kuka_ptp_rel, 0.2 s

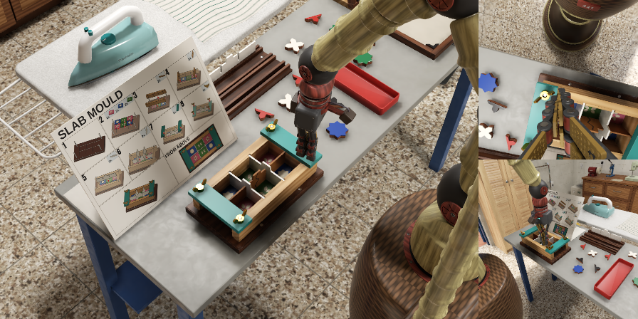R joints 4 -2 34 118 1 30 -22, 422 -23 970, 1 0 -100, -30 95 0, 0. Torso joints 262. Base. Camera -155 816 2207, 43 -45 -78, -73 -69 0

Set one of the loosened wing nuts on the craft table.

PTP_REL {A1 1.16, A2 -0.09, A3 -0.23, A4 -0.11, A5 0.19, A6 0.37, A7 17.36}
GRIP(32.0)
